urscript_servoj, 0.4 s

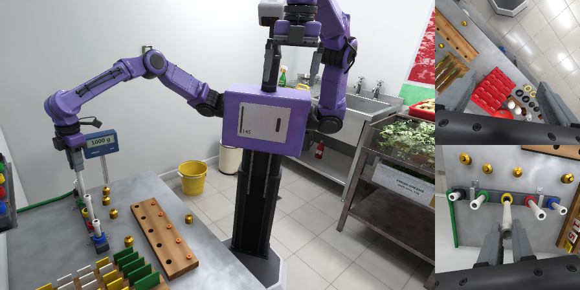R joints 144 36 -9 66 1 -83 22, 525 -556 242, 0 0 -100, 34 94 0, 18. L joints 159 -5 30 45 56 -151 90, 459 74 581, 0 0 -100, 0 100 0, 94. Torso joints 812. Base. Camera 1107 77 704, -87 -23 -44, -28 96 4
servoj([2.5114, 0.6327, -0.1614, 1.1504, 0.0091, -1.4552, 0.3755]) # right
rq_move(206) # right
servoj([2.7774, -0.0943, 0.5175, 0.7868, 0.9859, -2.6376, 1.5672]) # left
rq_move(0) # left
set_torso([0.812])
set_base([0.000, 0.000, 0.0000])

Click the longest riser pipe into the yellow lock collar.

servoj([2.4740, 0.6465, -0.1634, 1.1807, -0.0207, -1.3708, 0.3460]) # right
rq_move(255) # right
servoj([2.7783, -0.0938, 0.5174, 0.7885, 0.9849, -2.6363, 1.5661]) # left
set_base([0.000, 0.000, 0.0002])
